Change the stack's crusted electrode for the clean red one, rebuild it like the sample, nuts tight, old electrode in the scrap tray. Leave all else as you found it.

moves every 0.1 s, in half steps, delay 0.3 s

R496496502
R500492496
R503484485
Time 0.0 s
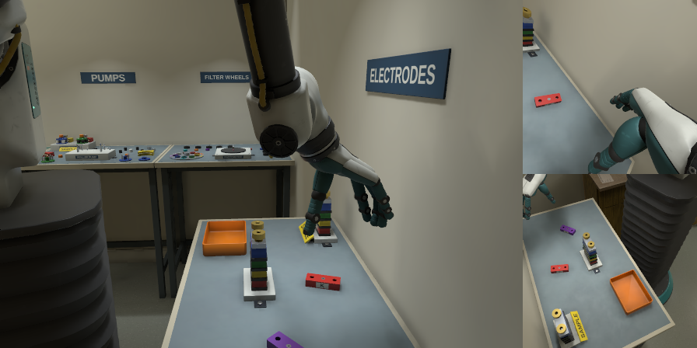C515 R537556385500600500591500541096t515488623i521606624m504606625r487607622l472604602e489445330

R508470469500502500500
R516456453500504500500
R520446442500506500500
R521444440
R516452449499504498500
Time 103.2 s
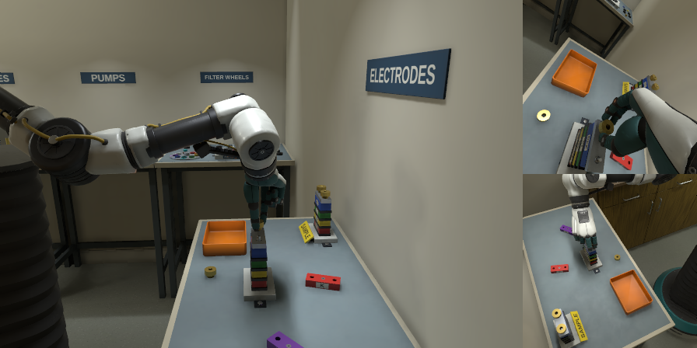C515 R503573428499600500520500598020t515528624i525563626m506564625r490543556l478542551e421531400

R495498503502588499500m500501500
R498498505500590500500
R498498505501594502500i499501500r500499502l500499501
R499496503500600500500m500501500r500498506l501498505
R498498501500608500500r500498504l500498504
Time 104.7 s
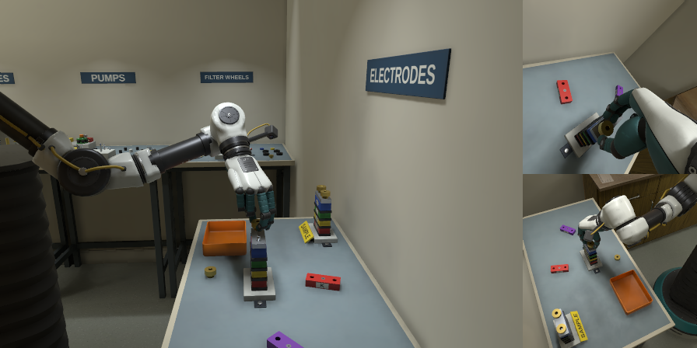C515 R503573428501600501532501405028t515525624i524569626m506568625r490540566l479539559e419541436

hold
hold
hold
hold
hold
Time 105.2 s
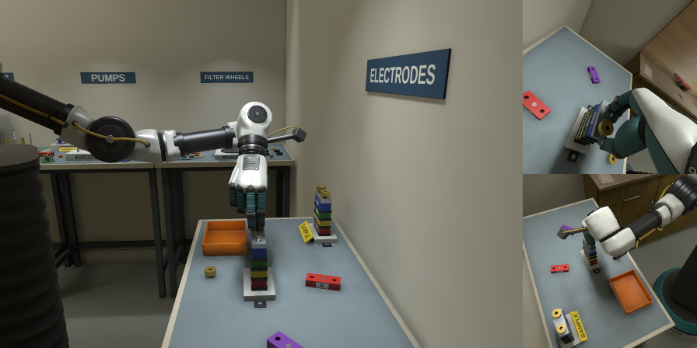C515 R503572428500600500493500400028t515525624i524569626m506568625r490540566l479539559e425531442

R498498501
R498500501
hold
hold
hold
Rt500505500i500494500m500496500
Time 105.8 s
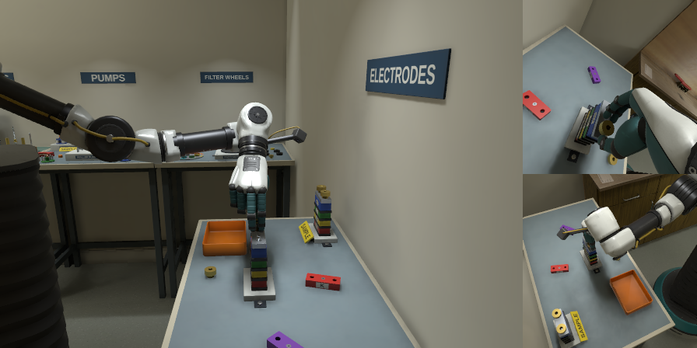C515 R503573428500600500493500400028t515525624i524569626m506568625r490540566l479539559e425531442

hold
R496496500502498499500t500505500i500494500m500496501
Rt500499500i500494500m500496501
R496496497500498500500t500499500i500498500m500495500
R497496499500492500500i500499499m500494499
R496496502500470500500t500509498i499496498m500498498
R496496502499446498500t501514496i499493498m500497498r500500497l501500498
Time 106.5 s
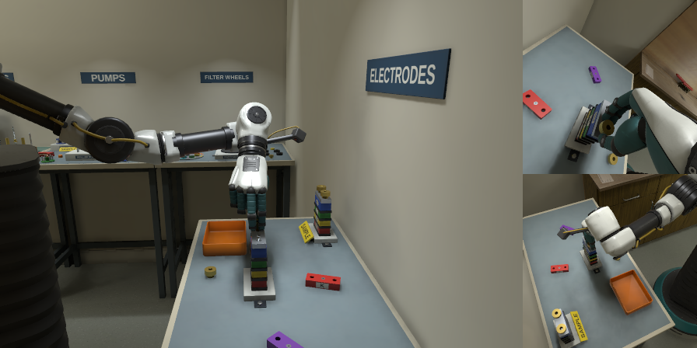C515 R503573428500600500494500400021t515528625i524563626m506564626r490540566l479539559e424531442

R496496502499420498500t501515497m500496498
R497494499500402500500t500513497r500500497l501501497
R497494499500392500500i499493498r500500497l501500497
R497494499500390500500m500494498r500500497
R497494499499388498500t500515496i498492498r500500497l500500498
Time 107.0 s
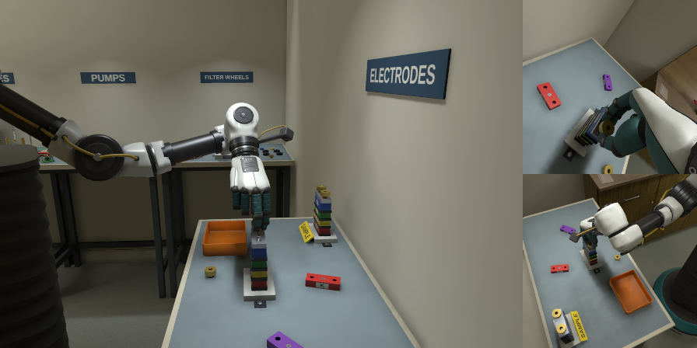C515 R503573428500600500537500407018t516529625i524562626m506562625r490540563l479539558e415545432

R497494499500386500500t500516495i498491497m499493497r500500497l500500498
R496494500502386499500t500517495l500500498
R496494500502388499500i498490497r500501498l500501498
R497494499502396499500m500493497
R497494499500402500500
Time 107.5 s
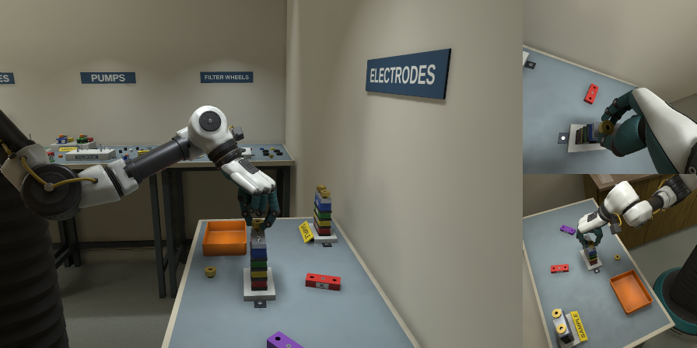C515 R503573428500600499595500470018t516529625i524561626m506562625r491540560l479539554e407551410

R497494499501406502500r499501499l500501499
R497494499503410501500
R498494496503412501500
R498494496500414500500r500501499l500501499
R498494496500414500500
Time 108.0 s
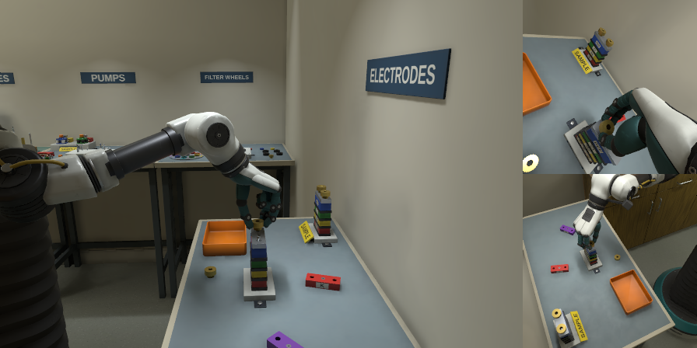C515 R503573428500600499577501564018t515530624i524562626m506562626r490541557l479541552e411537389

R499494498501428502500
R497494499501460502500
hold
R496494497500498500500
hold
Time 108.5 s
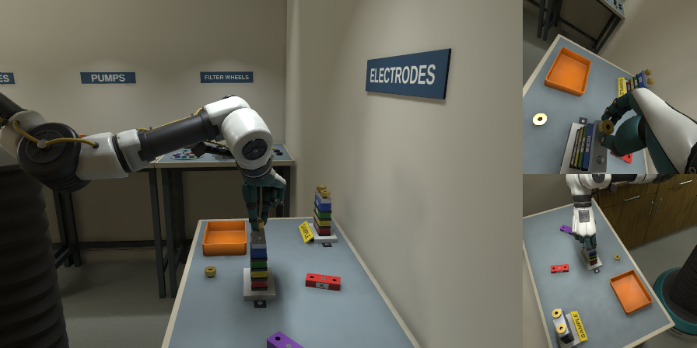C515 R503573428500600500518500598018t516529624i524562626m506562625r490542556l478542551e423529402

hold
R497494499498504501500t499512496i499491497m500494497r500501500
R497494499498510501500t500505499i499497499m500498499
R496494497500538500500t500499500i500501500m500501500r500499500
R498494496500566500500t500497500i499503500m500503500r500499500
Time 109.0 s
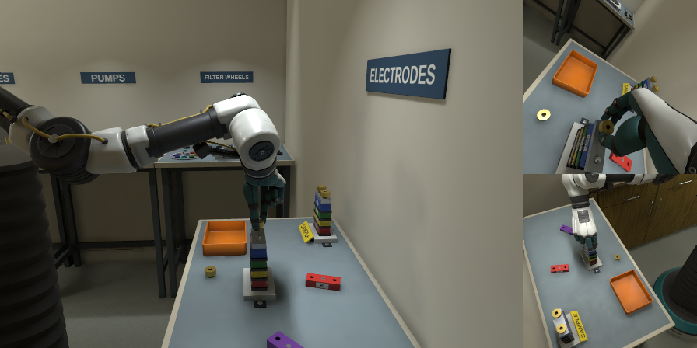C515 R503573428500600500515500599018t516530624i524562626m506562625r490542556l478542551e423529403

R496496497500584500500t500496500i500505500m500505500
R496496500500588500500t500495500i499507499m500505500r500498502l500499501
R496496505502590499500t500498500r500499506l501498505
R498496505502590499500t499500500i500502499m500501500l500499504
R497498504502592499500i500499500r500500504l500499503
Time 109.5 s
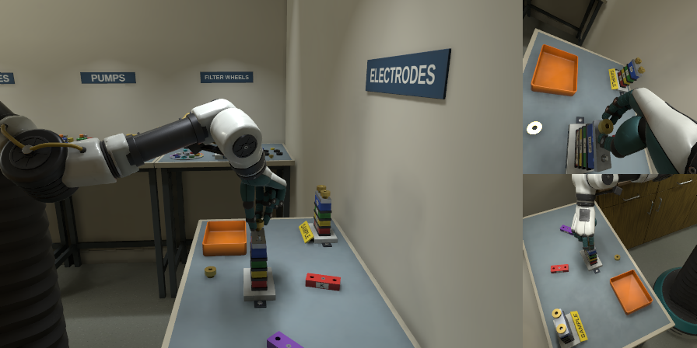C515 R503573428500600499559501581026t516526625i524567626m506567625r490542556l478542551e412536390

R499498503500600500500i500498500r500500502l501498503
R498498501501608502500r500500502l501498503
R499498503500610500500r500500502
R498498501498612501500r500500502l500500502
R497498504499612503500r500500502
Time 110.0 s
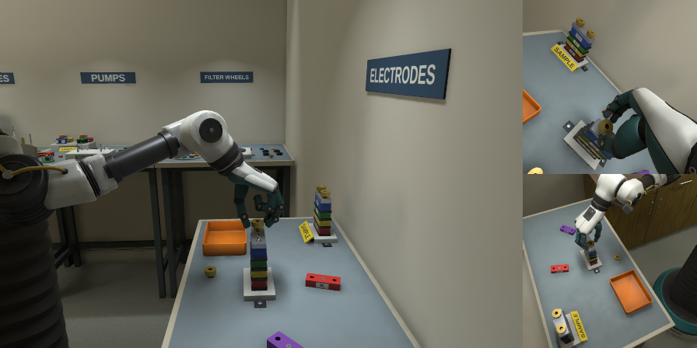C515 R503572428500600500599500511029t515525625i524569625m506569626r490540563l479539557e406547399

R497498504499612503500l500501501
R496500502499610503500l500501501
R496498502499608503500
R496496502499598503500
R496496502498586501500
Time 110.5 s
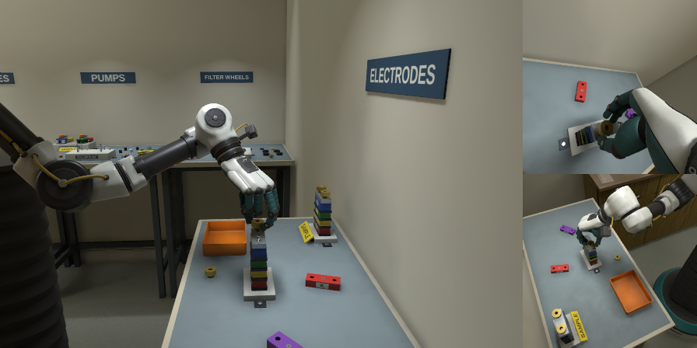C515 R503572428501600501565500424029t515525625i524569625m506569626r490540566l479539559e413548428

R494496501498568501500
R494494501500540500500
hold
hold
hold
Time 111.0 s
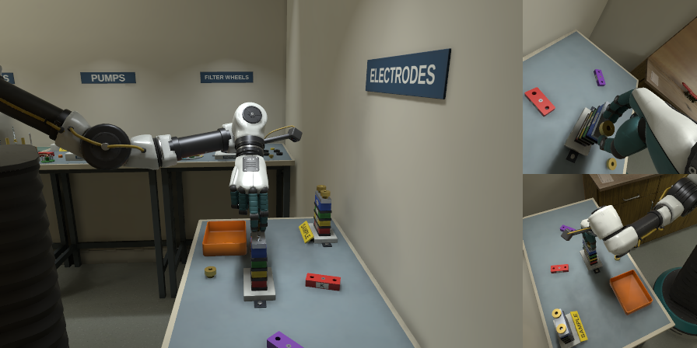C515 R503573428500600500495500400029t515525625i524569625m506569626r490540566l479539560e424531442

Rt500504500i500496500m500496500
R496498502500498500500t500506500i500495500m500494500
Rt500503500i500495500m500494500
R496496500500496500500t500499500i500495500m500494500
R496496497i500495500m500499499
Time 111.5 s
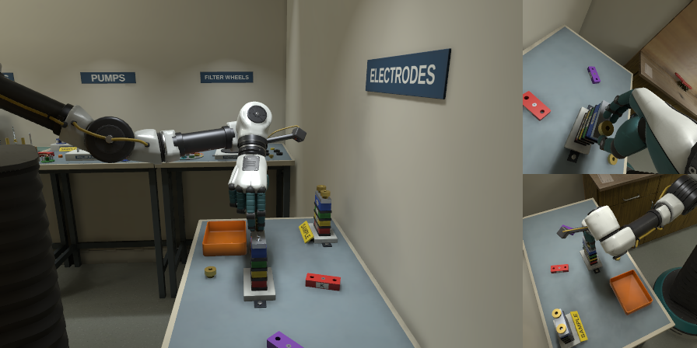C515 R503572428500600500493500400026t515526625i524567625m506567626r490540566l479539560e424531442

R497496499500492500500t500506499i500499500m500498499
R496496502500472500500t501514497i499498499m500496498r500500498l500500498
R496496502500446500500t501518495i499496498m500494498r500500497l501500497
R496496500500420500500t501513497i499496498m500495498
R497496499499402498500t500514496i499494498m500494497r500500497l501501497
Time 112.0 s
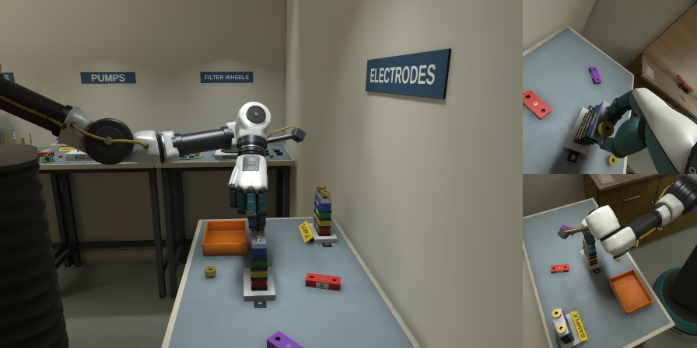C515 R503572428500600500496500400022t515526625i524562626m506563625r490540566l479539560e424532441

R496496497499392498500t500515496i499493498m500493497r500500497
R497496499500390500500t499516495l500500498
R497496499500388500500r500500497l500500498
R497494499500388500500l500500498
R497494499502388499500
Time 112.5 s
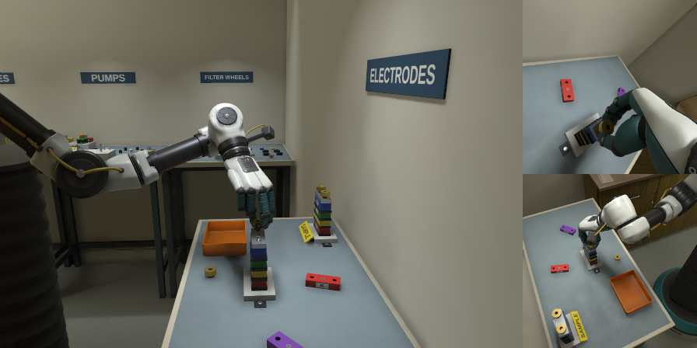C515 R503573428500600500570500428018t517529624i524563625m506562625r491540561l479540555e410550422

R497496499502388499500r499501498l500501498
R497494499502394499500
R498494501502402499500
R498496501503406501500t497514495i499492497r500501499l500501499
R497494499503408501500
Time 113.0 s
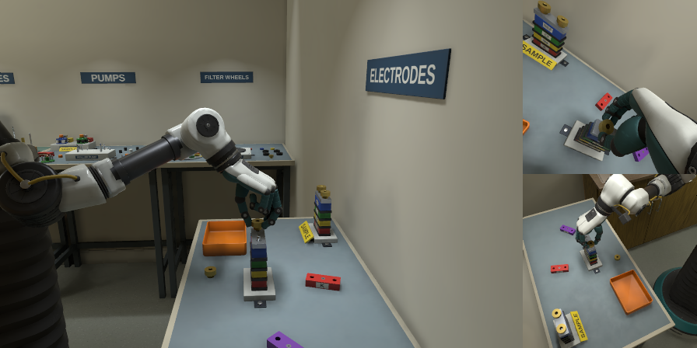C515 R503573428500600499598500519018t517530624i524563625m506563625r490541558l479541552e407544393

R499494498500412500500
R499496498500414500500t499514496m500492497r500501499
R499496498501414502500
R497494499501428502500
R496494502501460502500
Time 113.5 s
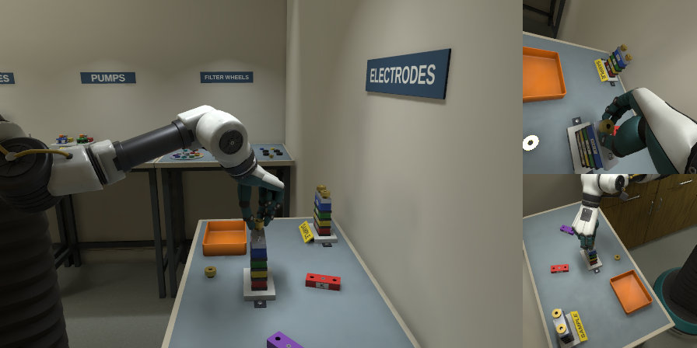C515 R503573428500600499553501585018t515530624i524563625m506563625r490542557l478542551e415534393

hold
hold
hold
R496496500500502500500t500508498i499496499m500495498
R496496500500510500500t500501500i500499500m500499500
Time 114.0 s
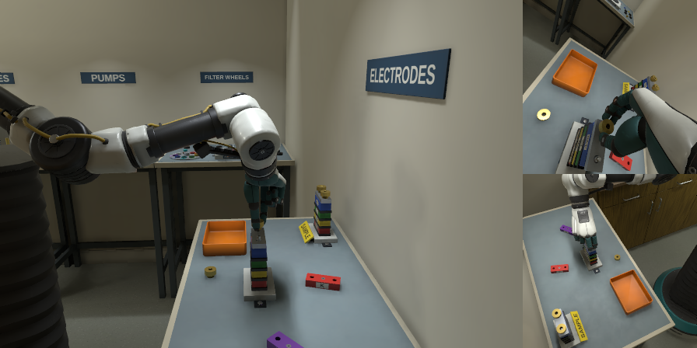C515 R503573428500600500515500599018t515530624i524563625m507563625r490542556l478542551e423529403

R497496499500536500500t500498500i500502500m500502500
R496496497500564500500t500497500i500504500m500504500
R495496498500582500500
R494496501502586499500
R496496505502588499500
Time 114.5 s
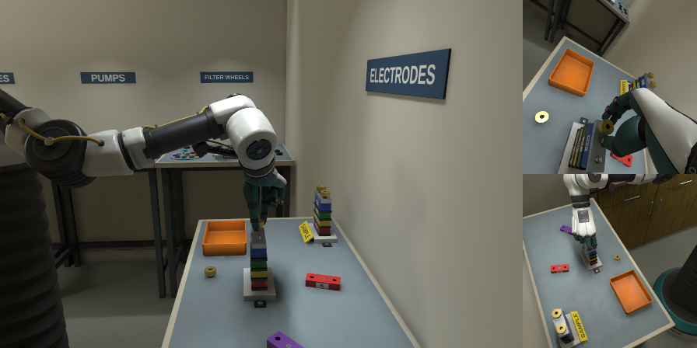C515 R503573428500600500532501595022t515528624i525565625m507565626r490542556l478542551e418533396

R498496505500590500500
R498496505500594500500m500501500r500500501
R499498503500602500500t500499500r500498503l500500503
R498498501500608500500r500498506l500499504
R498498501500610500500i499500500r500499504l501497504
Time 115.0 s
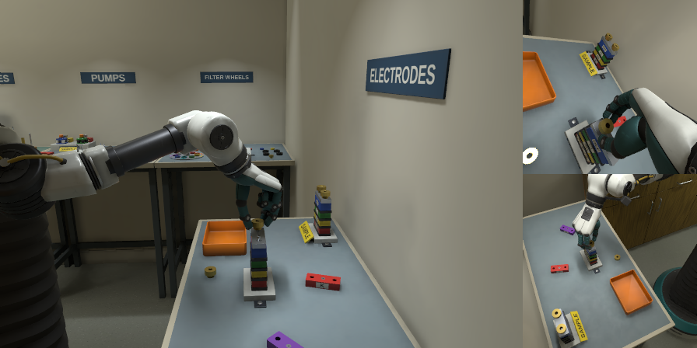C515 R503572428500600500589500546026t515526624i524568625m507567625r490542556l478542551e407542391

R498498501498610501500r500500503l501498504
R497500504499612503500r500500502l500500503
R497498504499612503500r500500502l500500503
R497498504499612503500r500500502
R496498502498610501500r500500502
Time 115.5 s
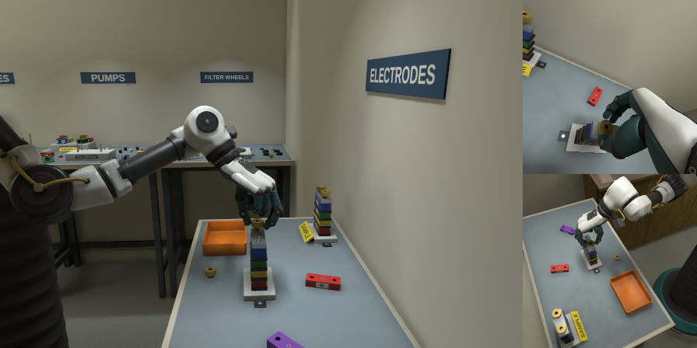C515 R503572427501600501589500454028t515525624i524568625m507568625r490540562l479539557e409551417

R496498502498598501500r500500502
R494496501499588503500
R494494501501568502500
R494494501500538500500
hold
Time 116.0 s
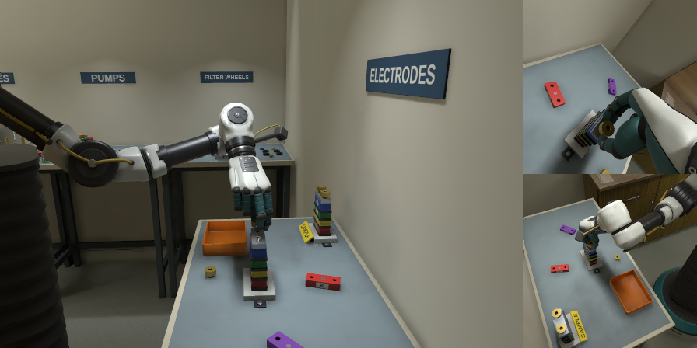C515 R503573428500600500517500401028t515525624i523568625m507568625r490540565l479539559e421537439

Rr500500501l500500501
R496496502500500500500
hold
R498496501
hold
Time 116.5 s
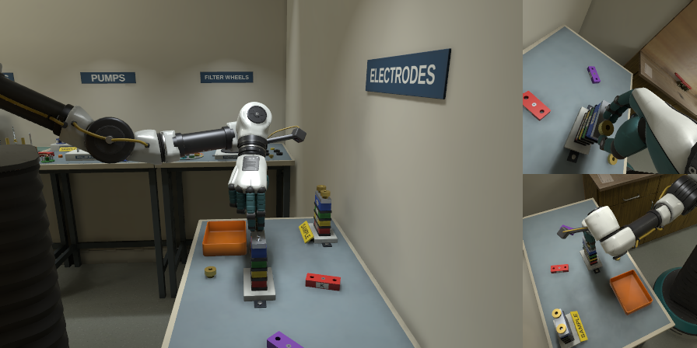C515 R503572428500600500492500400028t515525624i523568625m507568625r490540566l479539559e424531442

Rt500503500i500498500m500496500
Rt500505500i500496500m500495500
R496496500500498500500m500495500
Rt500499500i500496500m500494500
R496496497500498500500i500496500m500497500
